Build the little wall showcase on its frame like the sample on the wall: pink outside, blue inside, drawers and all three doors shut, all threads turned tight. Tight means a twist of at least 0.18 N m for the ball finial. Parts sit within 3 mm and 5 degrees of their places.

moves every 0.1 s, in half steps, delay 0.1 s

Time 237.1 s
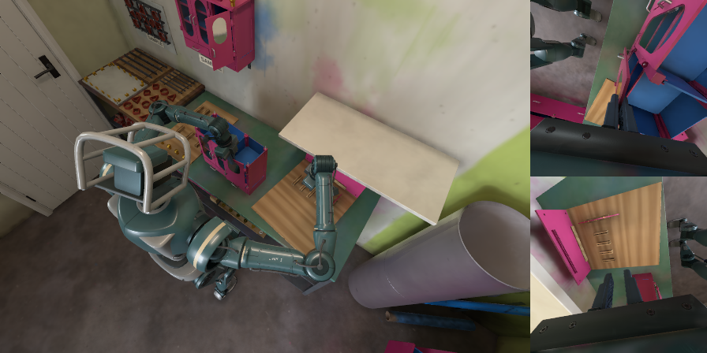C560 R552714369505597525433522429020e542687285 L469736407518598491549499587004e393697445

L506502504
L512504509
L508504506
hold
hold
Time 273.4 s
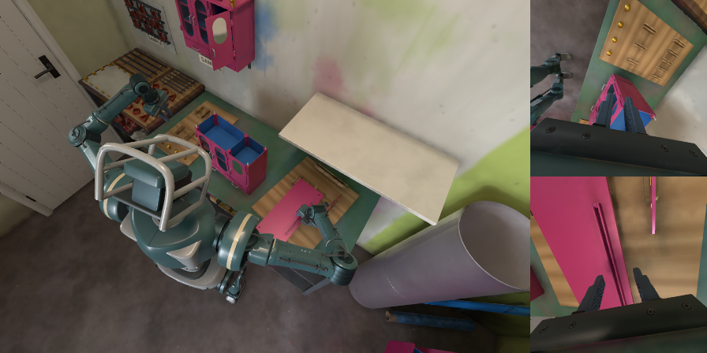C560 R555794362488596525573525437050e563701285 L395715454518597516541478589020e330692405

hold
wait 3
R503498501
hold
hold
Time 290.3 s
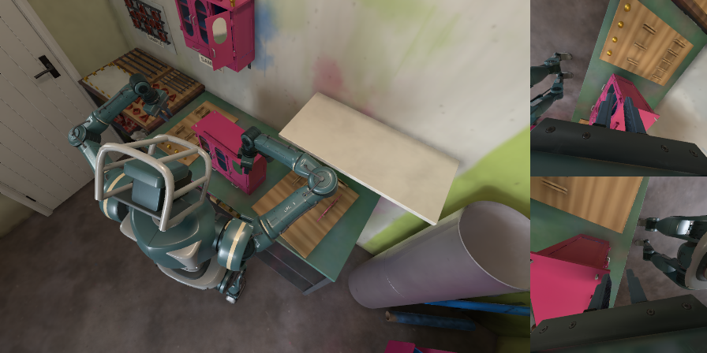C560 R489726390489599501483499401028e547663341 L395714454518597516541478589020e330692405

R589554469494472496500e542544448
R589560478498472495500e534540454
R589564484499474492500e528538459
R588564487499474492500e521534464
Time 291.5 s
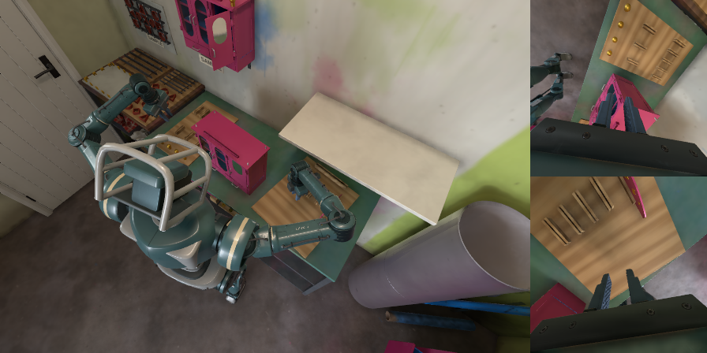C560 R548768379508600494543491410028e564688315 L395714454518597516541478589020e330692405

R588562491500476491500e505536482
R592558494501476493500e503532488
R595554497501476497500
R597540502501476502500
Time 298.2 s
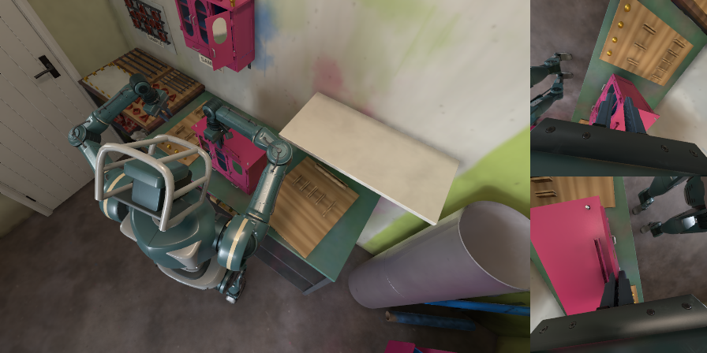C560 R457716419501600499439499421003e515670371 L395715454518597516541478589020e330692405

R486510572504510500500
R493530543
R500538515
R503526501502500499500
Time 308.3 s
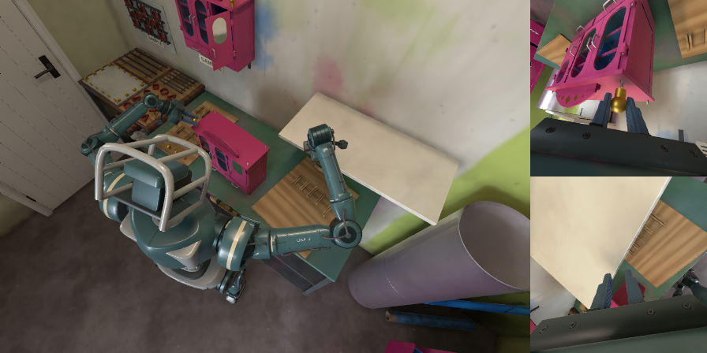C560 R553695393515591539510538408022e563680308 L424727460576565506493499600025e331709404

L500508500
hold
hold
L500500500
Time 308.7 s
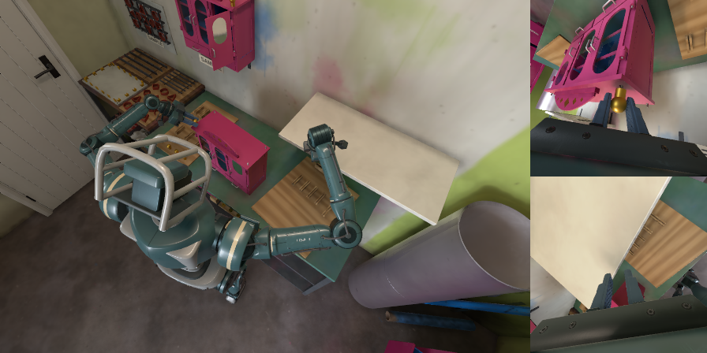C560 R553695393515591539510538408022e563679307 L424728460576564506493499600025e330709404

hold
L500500500
L500504500
L500508500500502500500
L502506499500516500500
L501504497500532500500
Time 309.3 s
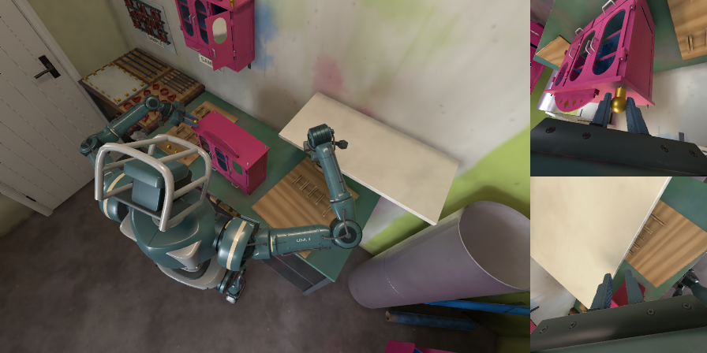C560 R553695393515591539510538408022e563679307 L424729460576564506493498600025e330709404

L499504498500538500500
L499502498500538500500
L499502498501538502500
L499502498500536500500
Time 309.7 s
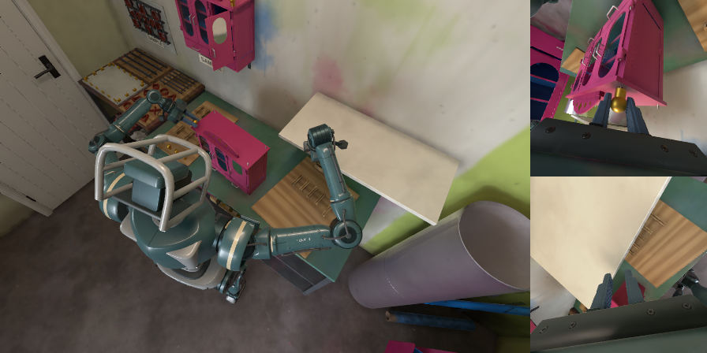C560 R553695393515591539510538408022e563679307 L424729459575564486519499598025e337711409

L497502499500524500500
hold
hold
L498502501500500500510
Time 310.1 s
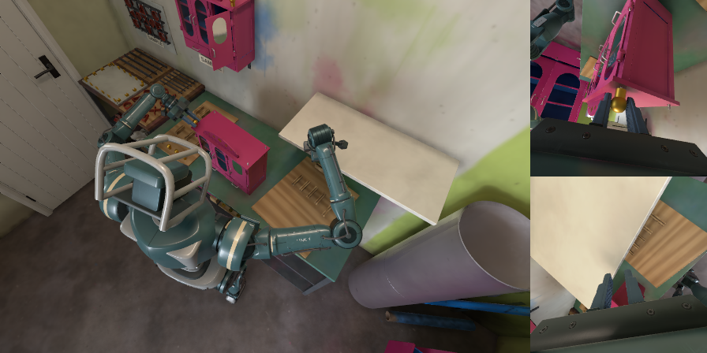C560 R553695393515591539510538408022e563679307 L424729459572564473536499593025e343712413

L498500501500500500505
L497500497
L499498492
L510498489
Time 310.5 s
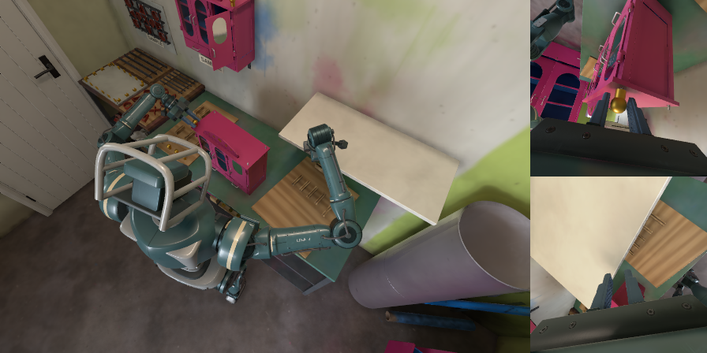C560 R553695393515591539510538408022e563679307 L423729458572564473536499593030e342712412

L523498488
L523500496
L510500508
L482498519
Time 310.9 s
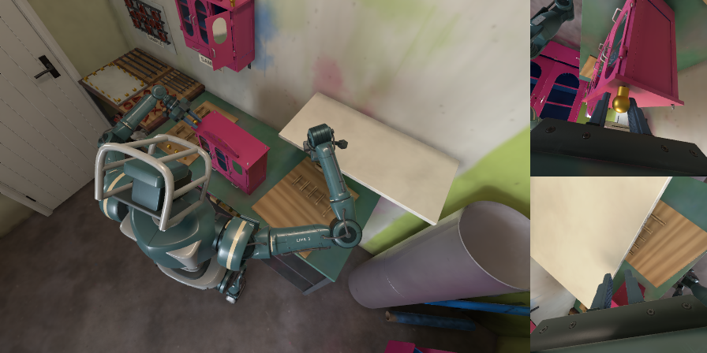C560 R553695393515591539510538408022e563679307 L427729457572565473536499593030e345712413

L461500520
L462500508
L483500492
L518500481
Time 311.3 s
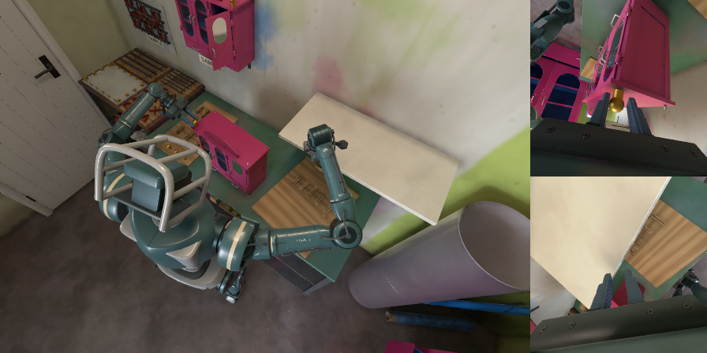C560 R553695393515591539510538408022e563679307 L421729460572564473536499593030e343712412

L542500481e506498504
L540500491
L516500506
L482500519
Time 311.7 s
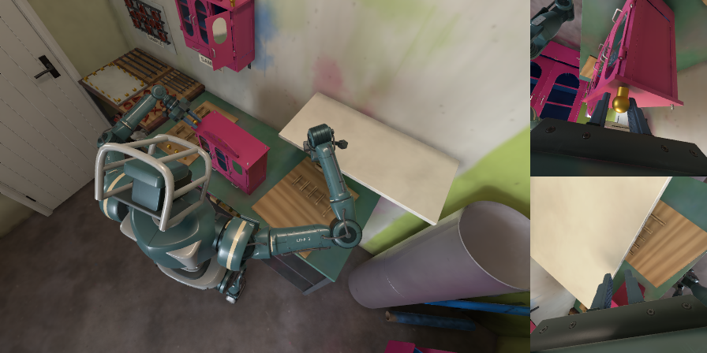C560 R553695393515591539510538408022e563679307 L427729457572564474536499593030e344711413

L459500521
L462500508
L483500492
L518500481
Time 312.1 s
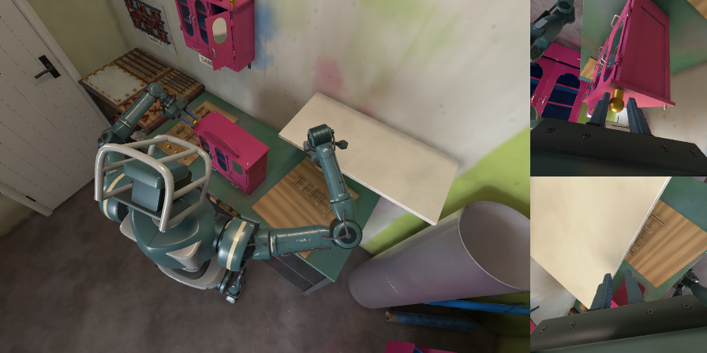C560 R553695393515591539510538408022e563679307 L421729460572564473536499593030e342711412

L544500480
L540500491
L516500506
L482500519
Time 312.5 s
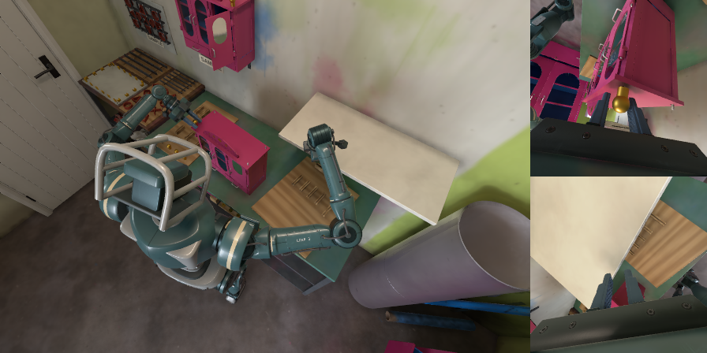C560 R553695393515591539510538408022e563679307 L427729457572565473536499593030e344712413

L459500521
L460500509
L483500492
L518502481
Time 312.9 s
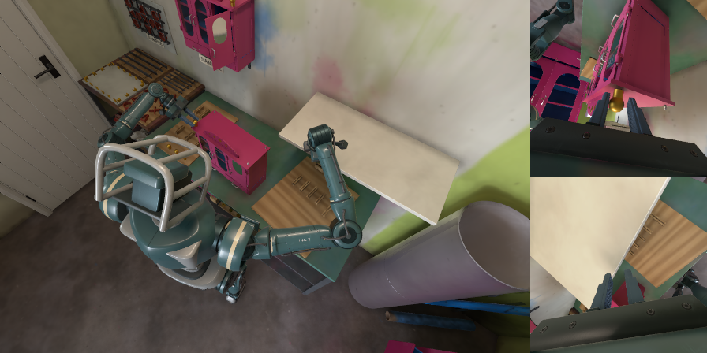C560 R553695393515591539510538408022e563679307 L421729460572564473536499593030e343712412

L542500481
L540500491
L518500505e516494510
L482500519
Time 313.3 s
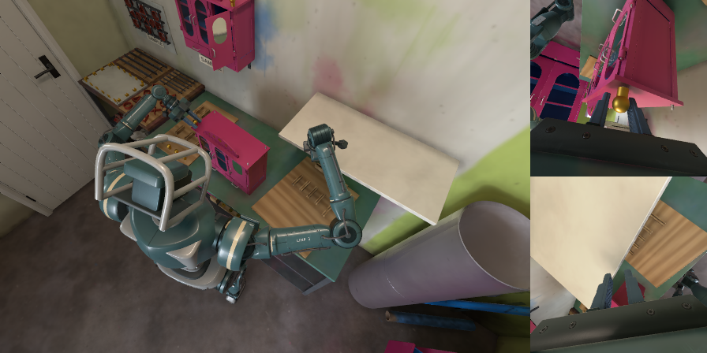C560 R553695393515591539510538408022e563679307 L426729457572564473536499593030e344713413

L459500521
L462500508
L483500492
L518500481
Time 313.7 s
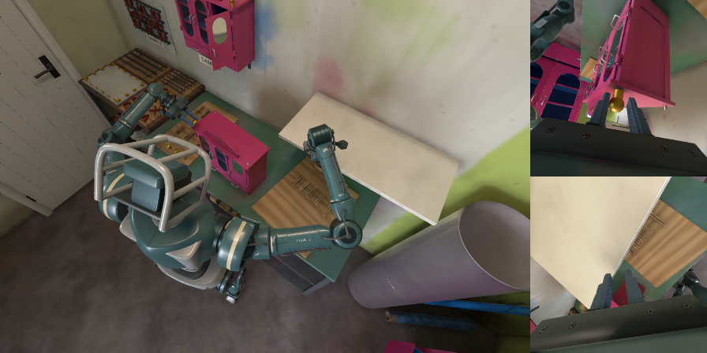C560 R553695393515591539510538408022e563679307 L421729460572564473536499593030e343711412

L542500481
L540500491
L518500505
L482500519
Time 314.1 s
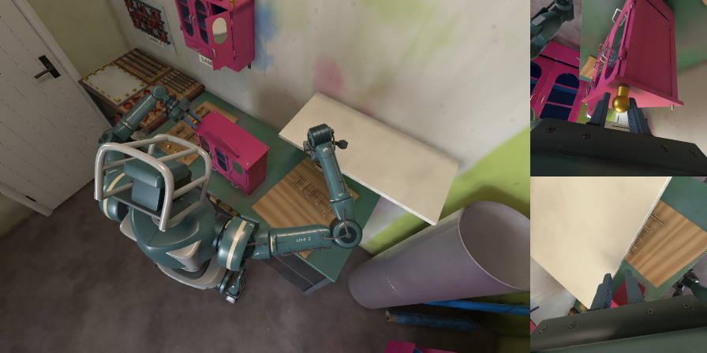C560 R553695393515591539510538408022e563679307 L427729457572564474536499593030e344712413

L459500521
L460500509
L483500492
L518500481
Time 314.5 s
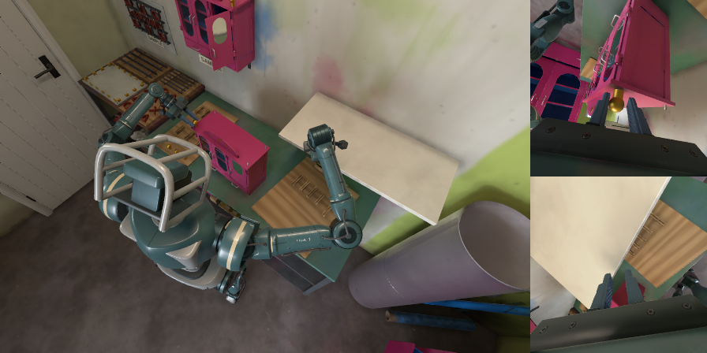C560 R553695393515591539510538408022e563679307 L421729460572564473536499593030e343712412

L542500481e507498506
L539500489
L518500505
L482502519
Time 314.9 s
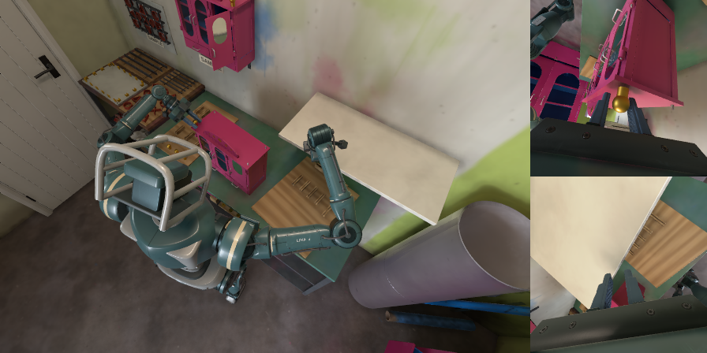C560 R553695393515591539510538408022e563679307 L427729457572564473536499593030e344712413

L457502522
L462500508
L483500492
L518500481
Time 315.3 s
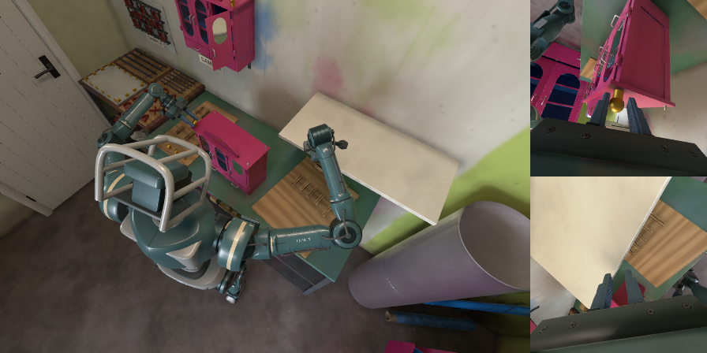C560 R553695393515591539510538408022e563679307 L421729460572564473536499593030e343711412

L542500481
L540500491
L518500505
L482500519
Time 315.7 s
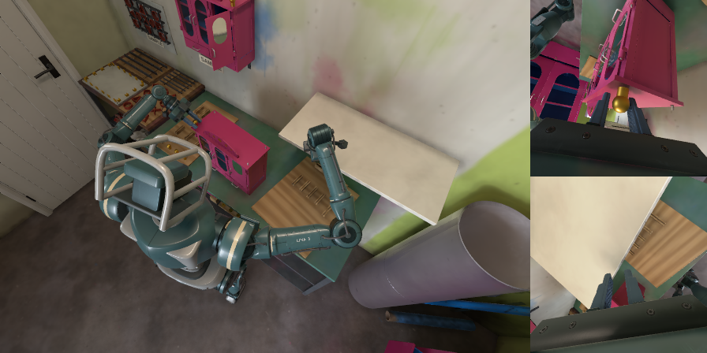C560 R553695393515591539510538408022e563679307 L427730457572565474536499593030e344712413

L459500521
L460500509
L483500492
L518502481
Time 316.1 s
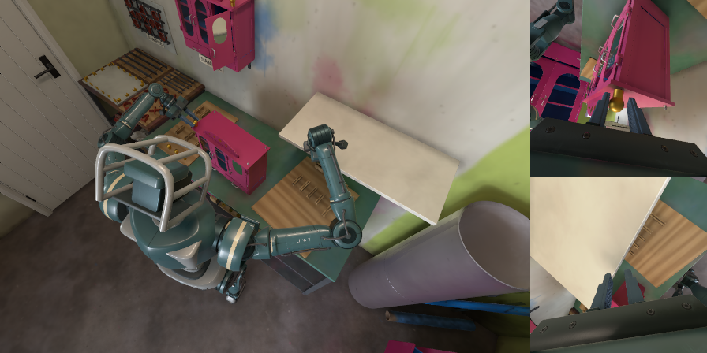C560 R553695393515591539510538408022e563679307 L421730460572564473536499593030e342712412

L542500481e509500505
L539500489e516496510
L518498505
L482500519
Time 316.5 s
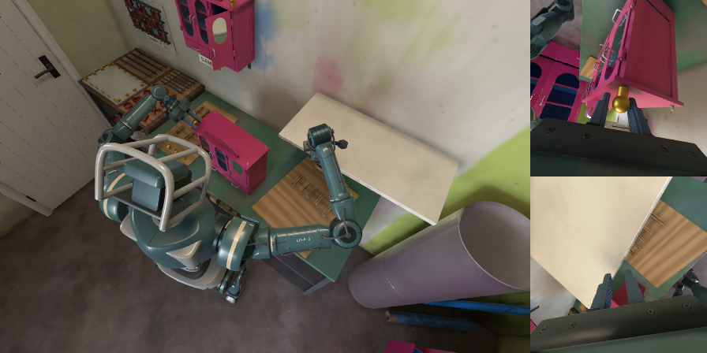C560 R553695393515591539510538408022e563679307 L427730457572564473536499593030e344712413

L459502521
L460502509
L483500492
L518500481
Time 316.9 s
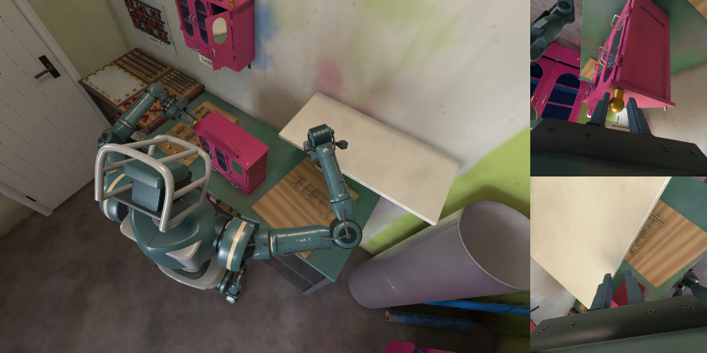C560 R553695393515591539510538408022e563679307 L421730460572564473536499593030e343711412

L541500479
L534500483
L515500489
hold
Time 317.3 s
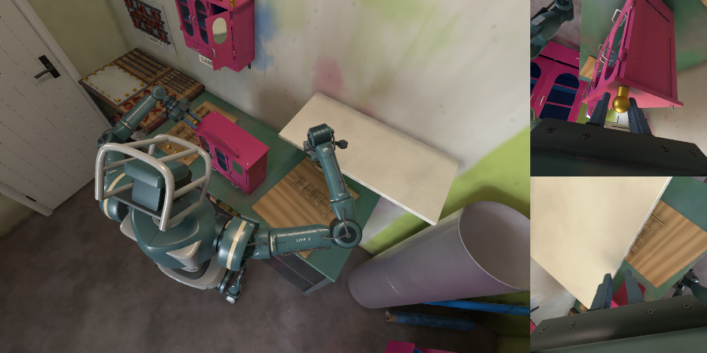C560 R553695393515591539510538408022e563679307 L426730457572565474535499594031e343712412

hold
hold
L506500504
L503500512
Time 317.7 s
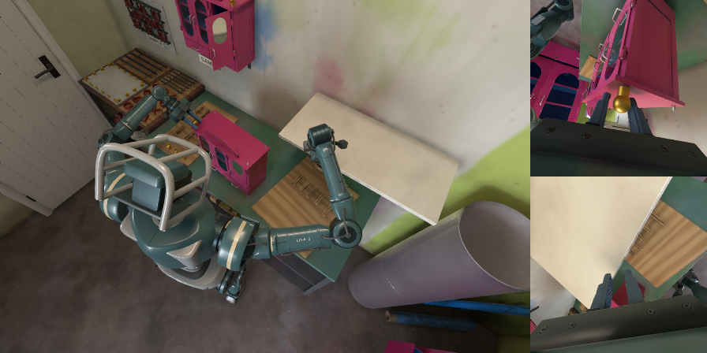C560 R553695393515591539510538408022e563679307 L426730457572564474535499594031e343712412

L480498520
L459500521
L462500508
L483500492
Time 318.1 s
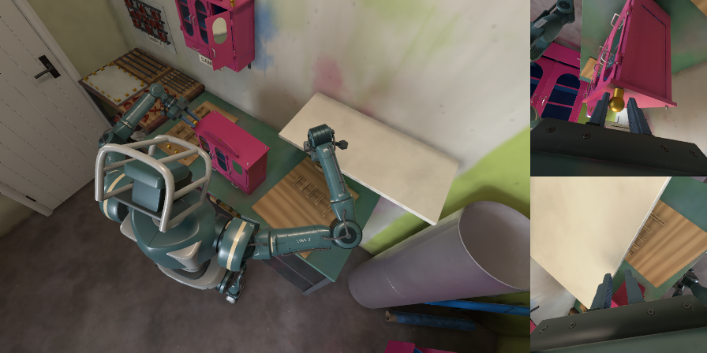C560 R553695393515591539510538408022e563679307 L422730460572564473536499593031e344712413

L518500481
L542500481e510498507
L539500489
L518500505
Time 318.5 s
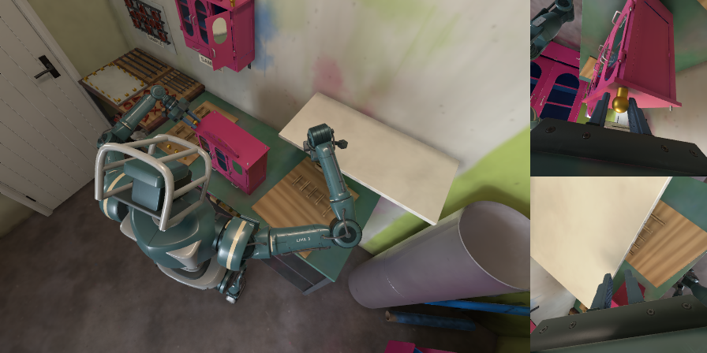C560 R553695393515591539510538408022e563679307 L426730457572564474536499593030e343712412

L482500519
L459500521
L460500509
L483500492
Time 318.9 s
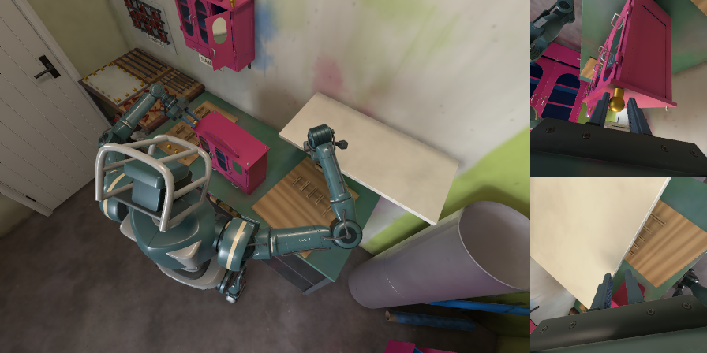C560 R553695393515591539510538408022e563679307 L422730460572564473536499593031e344711413

L518500481
L544500480
L540500491
L516500506
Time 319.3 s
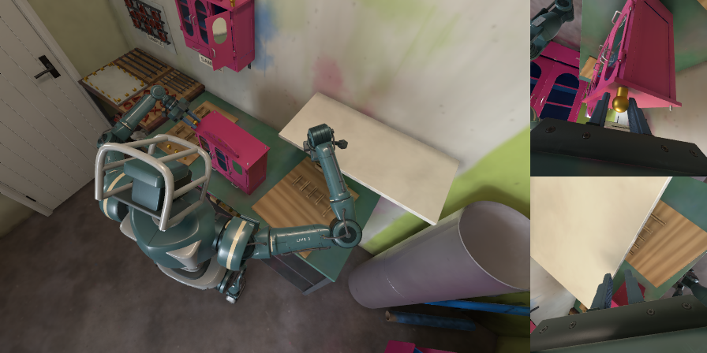C560 R553695393515591539510538408022e563679307 L426730457572564474535499593030e343712412

L480500520
L459500521
L462500508
L483500492
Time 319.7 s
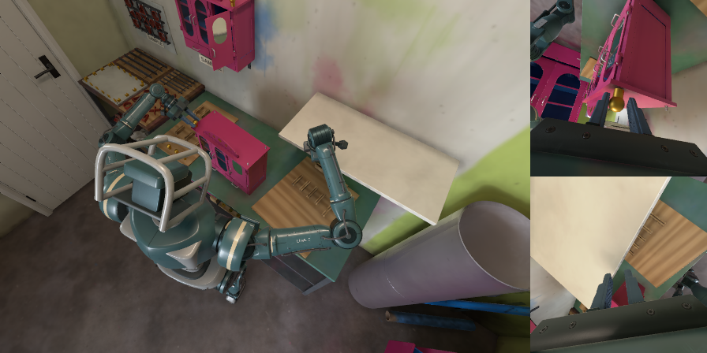C560 R553695393515591539510538408022e563679307 L422730460572564473536499593031e344712413

L518500481
L542500481e506498504
L540500491
L518500505
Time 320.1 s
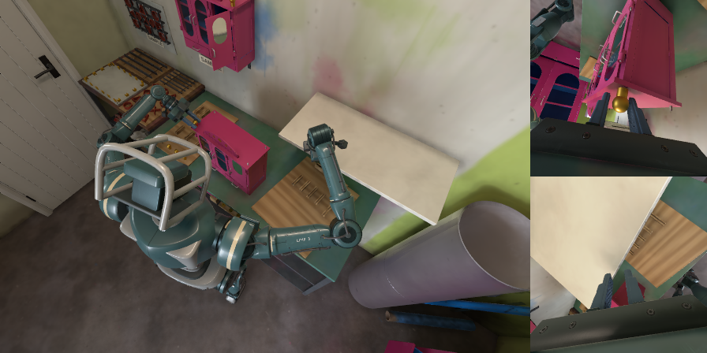C560 R553695393515591539510538408022e563679307 L427730457572564473536499593030e344712413

L482500519
L459502521
L462500508
L483500492
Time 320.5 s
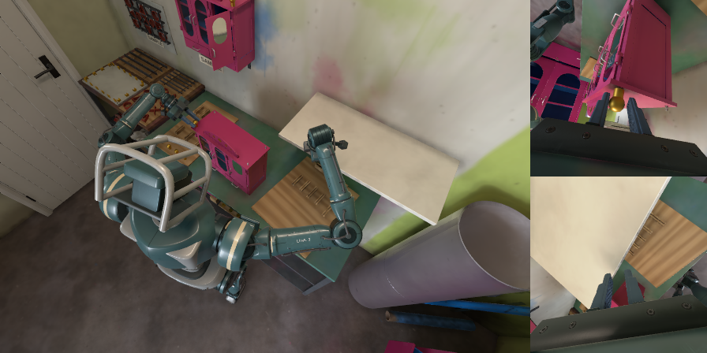C560 R553695393515591539510538408022e563679307 L422730460572564473536499593031e344711413

L516500482
L542500481
L540500491
L516500506
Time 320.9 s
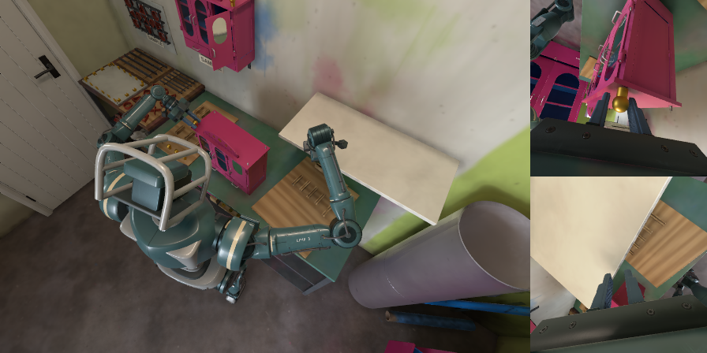C560 R553695393515591539510538408022e563679307 L427730457572565473536499593030e344712413

L480500520
L459500521
L462500508
L483500492
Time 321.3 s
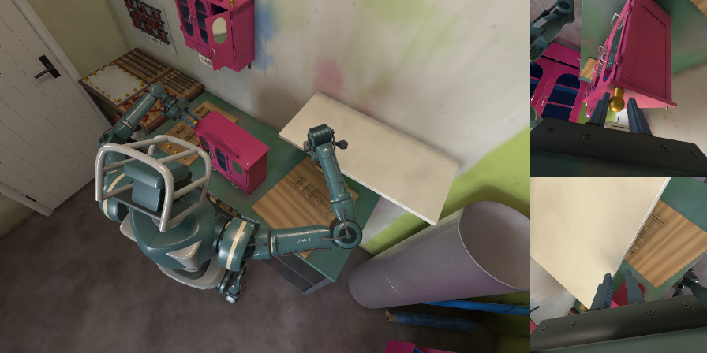C560 R553695393515591539510538408022e563679307 L422730460572564473536499593031e344712413

L518500481
L542500481
L540500491e515498509
L519500507
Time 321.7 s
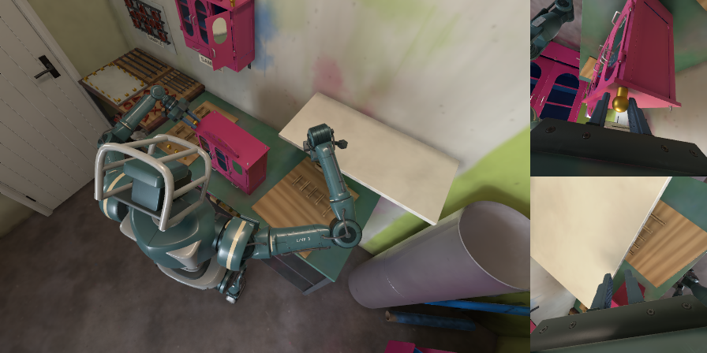C560 R553695393515591539510538408022e563679307 L426730457572564473536499593030e344712413

L482500519
L458502519
L458502510
L480500494
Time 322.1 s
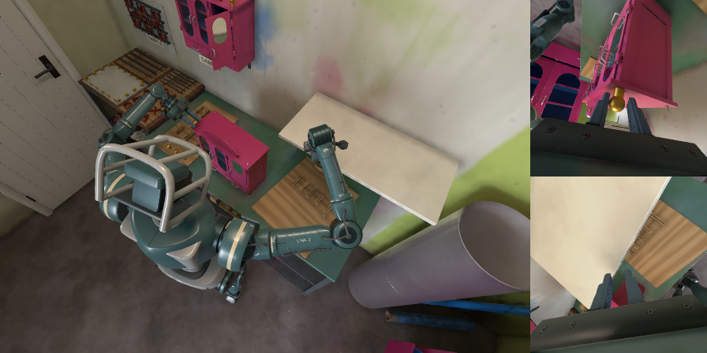C560 R553695393515591539510538408022e563679307 L421730460572564473536499593030e343712412

L516500482
L544498480
L542500490
L520500504
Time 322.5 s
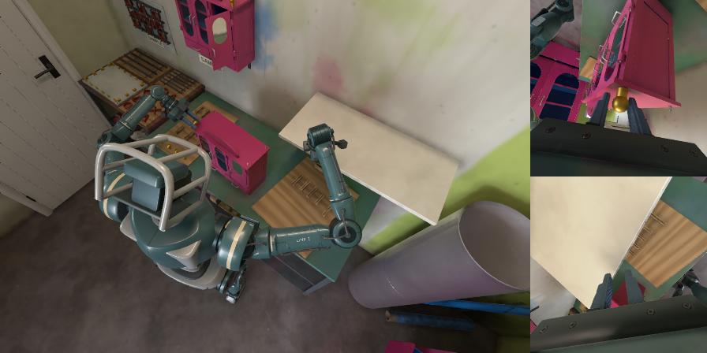C560 R553695393515591539510538408022e563679307 L426730457572564474535499594030e342712412

L482500519
L459500521
L460500509
L480500494
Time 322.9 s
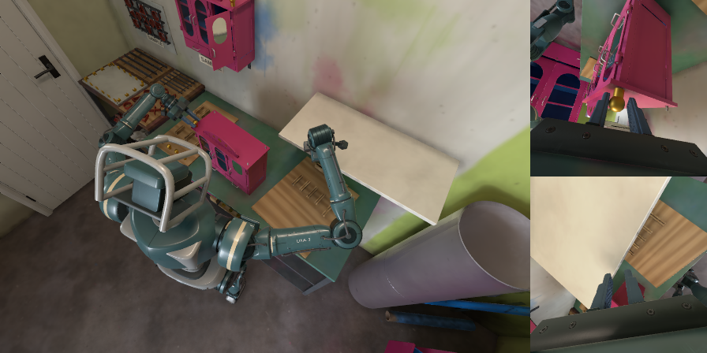C560 R553695393515591539510538408022e563679307 L422730460572564473536499593031e344712413

L503500488
L521500488500498500500
L521500493500486500500e485496491
L514500502500470500500
